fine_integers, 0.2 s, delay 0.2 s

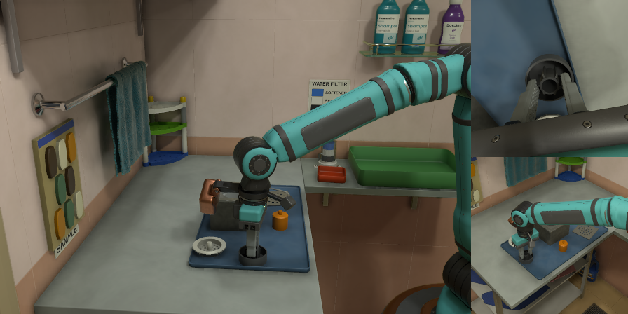R 681 186 42, 0 0 -100, 14 99 0, 33. Camera 642 1144 607, 8 -94 -33, -100 -8 0
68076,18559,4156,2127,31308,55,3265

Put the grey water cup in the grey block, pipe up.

68100,18449,6528,2128,31300,67,0
